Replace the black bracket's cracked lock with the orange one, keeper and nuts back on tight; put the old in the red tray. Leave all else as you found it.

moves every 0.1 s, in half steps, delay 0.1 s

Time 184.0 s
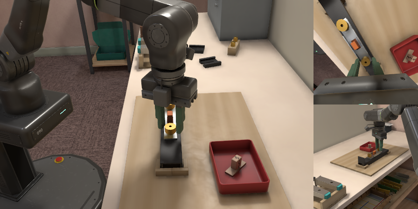C533 R500605385500600500594500465035e433516442

R498500500500394500500
R498500500500410498500
R498498500500432498500
R498498502500462500500
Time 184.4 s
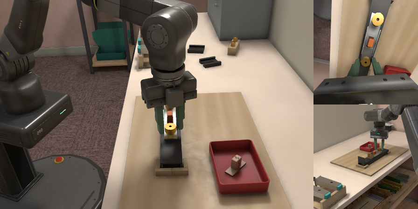C533 R500605385500600500591500541035e433516442

hold
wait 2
R498498500500500500485
hold
hold
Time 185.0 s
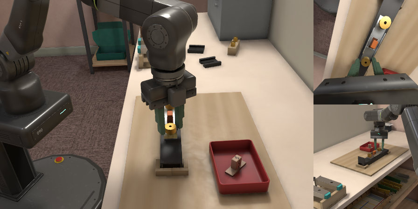C533 R500605385500600500589500546035e433516441

R500498502
hold
hold
R498498502500514498494
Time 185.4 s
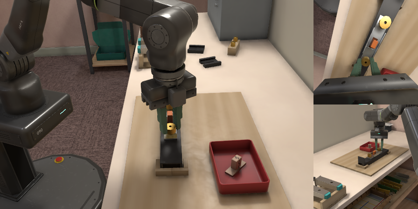C533 R500605385500600500589500546024e433516441

R500498502500540498500
R500498502500568500500
R500498502500592500500
R500498502500606500500
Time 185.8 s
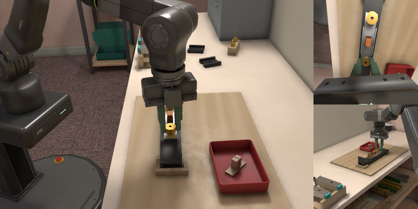C533 R500606385500600500600500509024e433516441

R500498502500610500500
R500498502500610500500
R500498502500610500500
R500498502500608500500
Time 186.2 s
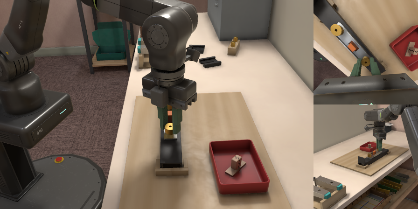C533 R500606385500600500566500425024e433516441

R500498502500608500500
R500498502500610500500
R500498502500610500500
R500498500500610500500
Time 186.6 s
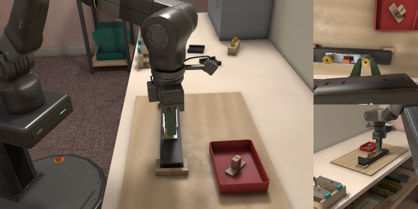C533 R500606385500600500500500400024e433516441

R500498500500610500500
R500500500500610500500
R500500500500610500500
R500500500500610500500
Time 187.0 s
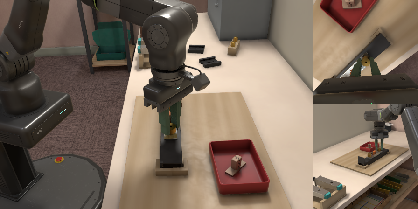C533 R500606385500600500426500433024e433516441

R500500500500610500500
R500500500500610500500
R498500500500610500500
R498500500500610498500
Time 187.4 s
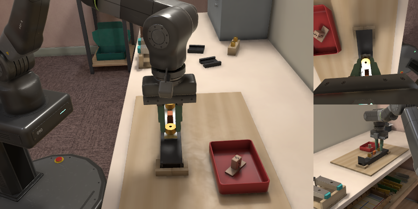C533 R500606385500600500402500521024e434516441

R498500502500610498500
R498500502500608500500
R498500502500608500500
R498500502500610500500
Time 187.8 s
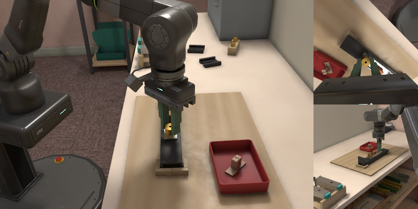C533 R500606385500600500449500586024e433516442

R498500502500610500500
R498500502500600500500
R498500502500580500500
R498500502500552500500
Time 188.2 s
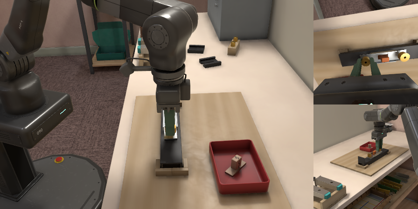C533 R500606385500600500514500599024e433516441

R498500502500524500500
hold
hold
R498500502500500500511
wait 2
